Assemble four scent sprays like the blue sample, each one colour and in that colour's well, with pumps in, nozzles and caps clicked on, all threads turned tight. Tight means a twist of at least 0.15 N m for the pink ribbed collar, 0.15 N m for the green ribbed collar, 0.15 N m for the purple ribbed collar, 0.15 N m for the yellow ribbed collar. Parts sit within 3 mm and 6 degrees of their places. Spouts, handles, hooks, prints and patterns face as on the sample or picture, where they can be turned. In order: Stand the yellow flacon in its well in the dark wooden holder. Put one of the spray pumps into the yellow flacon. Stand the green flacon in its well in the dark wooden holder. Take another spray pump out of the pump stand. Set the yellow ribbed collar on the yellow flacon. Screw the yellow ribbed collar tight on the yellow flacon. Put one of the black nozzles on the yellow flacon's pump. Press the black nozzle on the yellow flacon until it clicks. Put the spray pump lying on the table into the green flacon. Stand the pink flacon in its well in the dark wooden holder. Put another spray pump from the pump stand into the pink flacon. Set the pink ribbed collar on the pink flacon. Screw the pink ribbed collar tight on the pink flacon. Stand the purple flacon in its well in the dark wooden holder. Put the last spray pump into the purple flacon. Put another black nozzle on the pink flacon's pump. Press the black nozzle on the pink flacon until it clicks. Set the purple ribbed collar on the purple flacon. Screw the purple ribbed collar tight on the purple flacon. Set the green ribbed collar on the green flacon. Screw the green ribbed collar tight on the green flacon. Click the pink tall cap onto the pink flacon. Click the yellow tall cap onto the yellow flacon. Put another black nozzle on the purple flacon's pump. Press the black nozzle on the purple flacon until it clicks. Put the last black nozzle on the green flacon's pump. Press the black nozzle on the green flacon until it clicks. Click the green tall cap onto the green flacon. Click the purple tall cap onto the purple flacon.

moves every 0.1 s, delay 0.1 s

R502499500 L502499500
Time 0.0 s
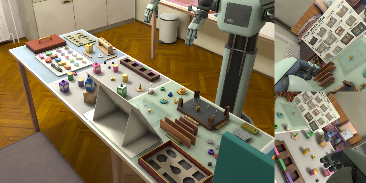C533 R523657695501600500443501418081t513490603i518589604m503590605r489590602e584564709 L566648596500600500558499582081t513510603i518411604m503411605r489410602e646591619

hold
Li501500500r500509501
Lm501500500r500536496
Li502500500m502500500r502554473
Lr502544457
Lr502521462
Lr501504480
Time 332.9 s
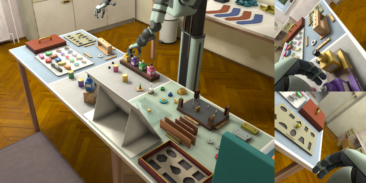C533 R424704837491600498406491466024t512521605i520557606m505558606r492534555e490601856 L495711675500600500586500450035t512484604i520437605m505437605r492466555e539601674

hold
L501503500t500497500i500502500m500503500
L501505500499500500500t500496500i500504500m500505500
L501503500t500496500
Lt500496500i500504500m500505500
L502500500i500504500m500505500
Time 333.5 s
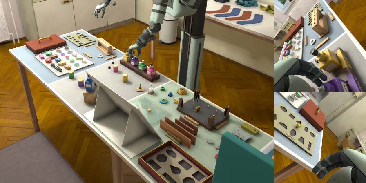C533 R424704837491600498406491466024t512521605i520557606m505558606r492534555e490601856 L495712675500600499587499450027t512481604i519441605m505442605r492466555e538602674

Lt500497500m500505500
Lt500497500i500504500m500505500
Lt500499501m500501500
Lt500502500i500504500
Li500504500
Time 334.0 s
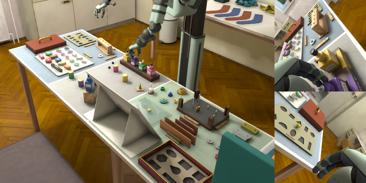C533 R424704837491600498406491466024t512521605i520557606m505558606r492534555e490601856 L495712675500600499586499450021t513479605i520446605m505446606r492466555e538602674

L501500500500502500500
L501500500500512500500t500493499i500501500m500503499
L501500499500520500500t501485497i499504499m500506498r500500498
L501500499500515500500
Lt501486496i499507497m500507497r500500497
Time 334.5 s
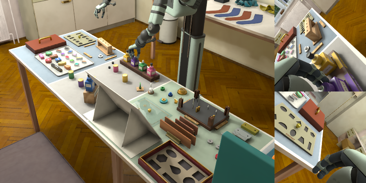C533 R424704837491600498406491466024t512521605i520557606m505558606r492534555e490601856 L495712675500600499575499434018t513477604i520447605m505447605r492466554e537604674

L502499500t500484495i499509496m500509496
Lt500482495r500500498
Lt500482494i499509497m500509496r500500498
L501499500500503501500t500481494r500500498
L501500500500516500500i498509497m500510496r500500498
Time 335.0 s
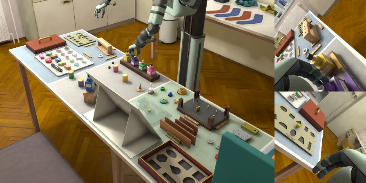C533 R424704837491600498406491466024t512521605i520557606m505558606r492534555e490601856 L495712675500600499574499433017t513477604i520448605m505447605r492466551e537605674

L501500500500527500500t501480494i498510497r500500498
L501499500500520500500t501480493r500499498
Lt500479493
Lt500478492i498512496m499511495r500499499
Lt500476490i498513495m499512494r500499499
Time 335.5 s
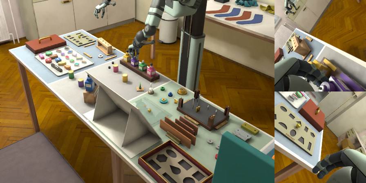C533 R423704837491600498406491466024t512521605i520557606m505558606r492534555e490601856 L495712675500600499553499415017t514477604i520448605m506447605r492465548e535608673

L501500500501503500500
L501500500501516500500r500499499
L501500500500527500500t499476491m500512495
L501499500500520500500
L501499500500507500500
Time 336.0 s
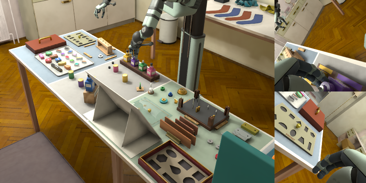C533 R424704836491600498406491466024t512521605i520557606m505558606r492534555e490601856 L495712675500600500529500404016t515477604i520448605m505448605r492464547e534612673

hold
hold
L501500500500512500500
L501500500500522500500
L501499499500516500500t496476491m499511495
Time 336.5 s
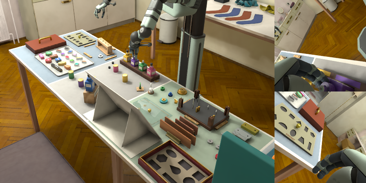C533 R424704837491600498406491466024t512521605i520557606m505558606r492534555e490601856 L495712675500600500515500401016t516477604i520448605m505448605r492464547e533614674

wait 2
Lt494476491
L501500500t496482494i499509497m500508496
L501499500t498494499i500503499m500503499
Lt500501500i500499500m501500500
L501499500m500499500
Lt500501500i499499500m500499500
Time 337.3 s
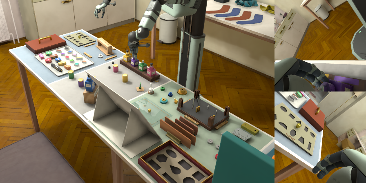C533 R424704837491600498406491466024t512521605i520557606m505558606r492534555e490601856 L495712675500600500507500400017t517477605i520447605m504448605r492464547e532617674

Lm500499500
Lt499502500i500497500m500497500
Lt498506500i500493500m500492500r500501502
Lt496508500i500491500m500491500r500502505
Lt496505500i500493500m501493500r500502506
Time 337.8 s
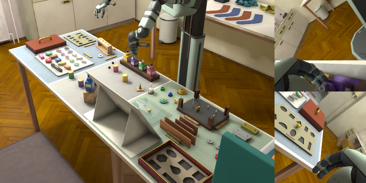C533 R424704837491600498406491466024t512521605i520557606m505558606r492534555e490601856 L495712675500600500507500400024t517480605i520444605m504443605r492464547e532616674

Lr500501505
Lt498500500m501499500r500500504
L501499500
L501498500
hold
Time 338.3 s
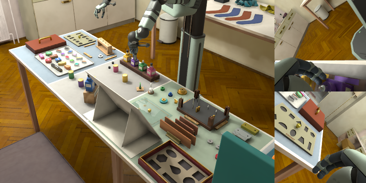C533 R424704837491600498406491466024t512521605i520557606m505558606r492534555e490601856 L495712675500600500507500400036t513485605i520437605m506437605r492466555e532616674

L502498500
L502496500
L502495500500498500500
L502497500500485500500
L501499500500471500500
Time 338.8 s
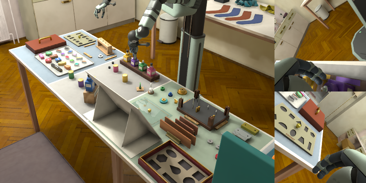C533 R424704837491600498406491466024t512521605i520557606m505558606r492534555e490601856 L495711675500600500508500400036t513485605i520437605m506437605r492466555e532615674

L502499499500466501500
L502499499500468501500
L501499500500480500500
L501499500500493500500
hold
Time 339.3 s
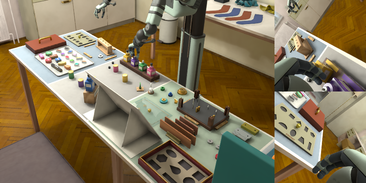C533 R424704837491600498406491466024t512521605i520557606m505558606r492534555e490601856 L495710675500600500556500417036t513485605i520437605m506437605r492466555e536606674

hold
L502503499t500498500i500501500m500502500
L503506500t500494500i500504500m500505500
Lm500505500
Lt500495500i500504500m500505500
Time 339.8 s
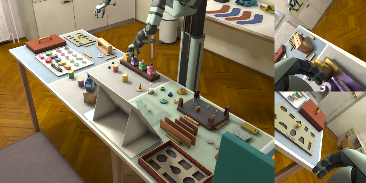C533 R424704837491600498406491466024t512521605i520557606m505558606r492534555e490601856 L495712675500600500557500418032t513483605i520438605m506438605r492466555e536607673

Lt500496500i500504500m500505500
Lt500496500i500504500m500505500
Lt500495500i500504500m500505500
Lt500501500i500504500m500501500
Li500504500
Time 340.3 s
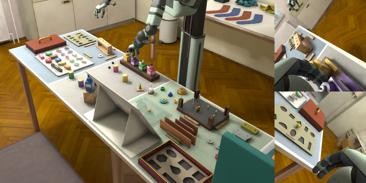C533 R424704837491600498406491466024t512521605i520557606m505558606r492534555e490601856 L495712675500600500557500418021t513478605i520444605m506445606r492466555e536607673

Li500504500
Li500505500
L501500499501502500500t501490498i500502499m499505498
L501500499501511500500t502480494i499506497m499509496r500500498
L501500499500520500500t501483495i499505498m500507497
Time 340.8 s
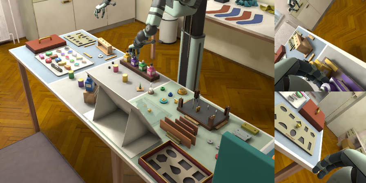C533 R424704837491600498406491466024t512521605i520557606m505558606r492534555e490601856 L495712675500600500556500417019t513479605i520448606m505446605r492466555e536608673

L501500500500515500500t501483495i499508498m500508497r500500498
Lt500481494i498510497m500510497r500500498
L502499500500501500500t499478492i498512496m500511496r500500498
Lt499475490i498513495m500512495r500500498
Lt500472488i498514494m499513493r500500498
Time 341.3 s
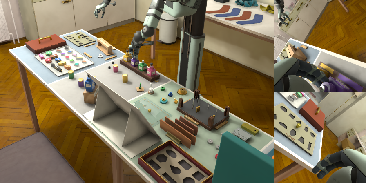C533 R424704837491600498406491466024t512521605i520557606m505558606r492534555e490601856 L495712675500600500539500408016t515476604i520447605m505447605r492466552e534611673

L502500500500502500500t500471487i498515494m499514493r500500498
L502500500500512500500r500500498
L501499500500520500500r500499498
L501500500500515500500
Lt497472488r500499498
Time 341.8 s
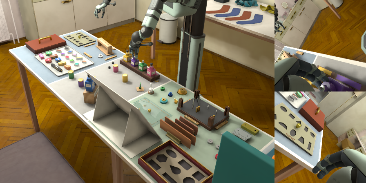C533 R424704837491600498406491466024t512521605i520557606m505558606r492534555e490601856 L495712675500600500523500403015t516475604i521448605m505448605r492466549e533614673

hold
hold
L502499500500508500500
L502499500500515500500
L501500500500511500500t495472488m500513494r500499500
